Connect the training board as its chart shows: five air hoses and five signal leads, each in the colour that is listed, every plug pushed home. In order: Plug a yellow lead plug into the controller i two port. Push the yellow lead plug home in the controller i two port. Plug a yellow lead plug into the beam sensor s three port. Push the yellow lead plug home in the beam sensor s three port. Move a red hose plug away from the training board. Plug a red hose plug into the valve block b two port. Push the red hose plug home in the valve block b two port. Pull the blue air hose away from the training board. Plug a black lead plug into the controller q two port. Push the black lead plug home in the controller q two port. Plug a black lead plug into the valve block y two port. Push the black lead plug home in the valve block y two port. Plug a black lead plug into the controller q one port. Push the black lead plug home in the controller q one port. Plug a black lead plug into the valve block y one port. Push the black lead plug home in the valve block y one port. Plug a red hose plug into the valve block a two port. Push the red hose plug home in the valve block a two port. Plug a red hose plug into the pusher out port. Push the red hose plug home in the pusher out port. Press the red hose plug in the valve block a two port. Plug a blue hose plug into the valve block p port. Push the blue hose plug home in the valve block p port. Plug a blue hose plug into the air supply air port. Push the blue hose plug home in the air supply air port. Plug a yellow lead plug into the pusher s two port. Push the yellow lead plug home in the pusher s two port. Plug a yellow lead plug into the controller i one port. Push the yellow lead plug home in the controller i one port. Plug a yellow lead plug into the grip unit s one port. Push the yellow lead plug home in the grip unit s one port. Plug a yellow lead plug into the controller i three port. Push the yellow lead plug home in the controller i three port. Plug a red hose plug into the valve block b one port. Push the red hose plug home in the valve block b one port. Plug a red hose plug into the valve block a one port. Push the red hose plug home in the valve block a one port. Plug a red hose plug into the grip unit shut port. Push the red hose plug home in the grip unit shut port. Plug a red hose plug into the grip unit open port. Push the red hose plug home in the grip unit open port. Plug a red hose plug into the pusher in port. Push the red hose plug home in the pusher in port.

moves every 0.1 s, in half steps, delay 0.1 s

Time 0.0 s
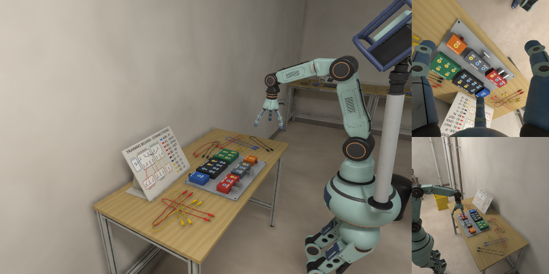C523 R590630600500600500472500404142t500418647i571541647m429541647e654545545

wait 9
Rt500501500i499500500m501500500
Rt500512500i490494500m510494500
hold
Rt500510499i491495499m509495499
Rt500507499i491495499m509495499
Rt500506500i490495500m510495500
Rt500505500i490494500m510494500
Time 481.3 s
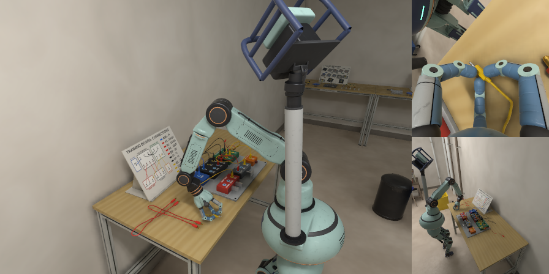C523 R510711497556582488420557517012t500486632i513506632m487506631e512582499

hold
R502504498
R502496498
R502486500
R500470500i495499498m504499498
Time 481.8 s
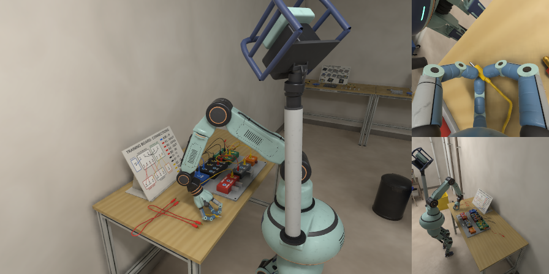C523 R510710497556582488420557517011t500488631i513506631m487506632e513581499

R500458500t500502499i494498497m506498497
R500452500t500503499m507498496
R500450500i493497496
R500460500
R500472500t500501500
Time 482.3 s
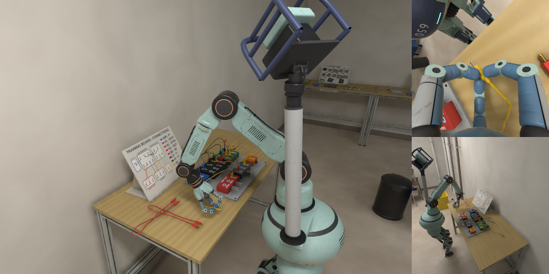C523 R510698497556582488420557517009t500490630i513505632m487505632e520572498

R500488500m508498495
Ri492498495
R500500500
hold
hold
Ri492499495
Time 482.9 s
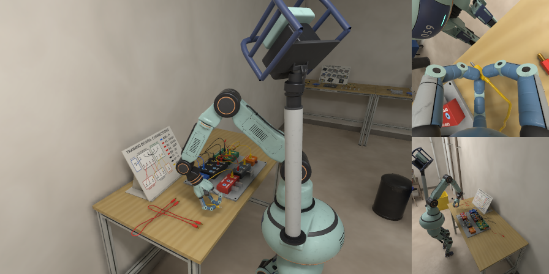C523 R510696497556582488420558517009t500490630i513505632m487505632e520571498

hold
hold
hold
hold
Rt500500501
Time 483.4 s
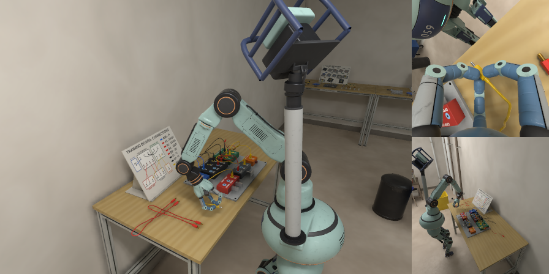C523 R510696497556582488420558517008t500490630i512506632m487505632e520571498

hold
Ri492499495
Rm508499495
R500482500t500501499i490497493m510498494
R500454500502500502500t500502499i489497493
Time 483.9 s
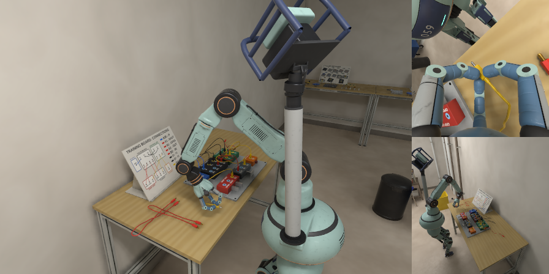C523 R510694497556582488420558517009t500490630i512506632m487505632e521570497

R501426504505502505500
R503404508507502507500m511498493
R505392521509504509500
R510386534512506514500t500501500
R514390548514506516500
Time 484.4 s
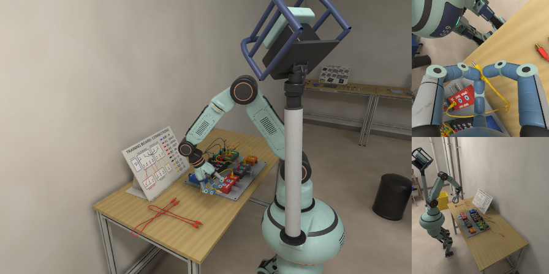C523 R511669501548587492416548524008t500491630i512506632m487505632e541553494

R518400563514506516500
R519412581516506518500t500500501i489498493m510498494
R524426594515506520500m510499494
R525444600515504520500
R527458611517504522500
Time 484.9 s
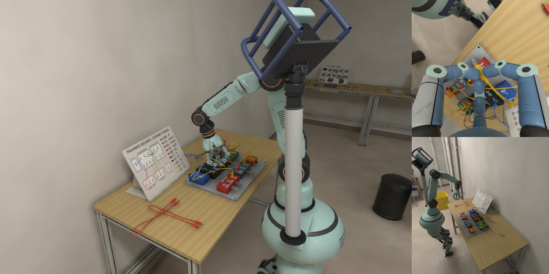C523 R515648521532595501411530533008t500491630i512506632m487505632e562544493

R527474615517506522500t500499500i490499494
R529488617515506522500
R528496619515504522500
R528500621515504524500t500502499i492497495m508497495
R528502619515504524500t500503498i491496494m509497494
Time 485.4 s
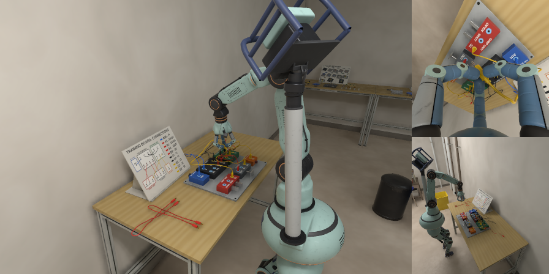C523 R523643552512599512409506540009t500490631i512506632m487505632e572541492

R530502619515504524500
R530502621515504524500
R528502619515504524500
R530502623515506524500m510497494
R530504621513506526500
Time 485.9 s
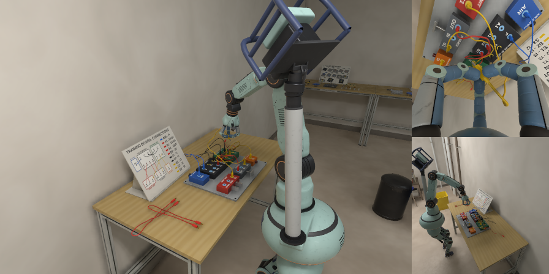C523 R530643585490597523412481543008t500491630i513505632m487505632e571543499

R530504623513504526500
R530504621513504526500t500501499i490497493m510497493
R530512619510506528500
R529522617510506528500t500501500
R527540615510506528500
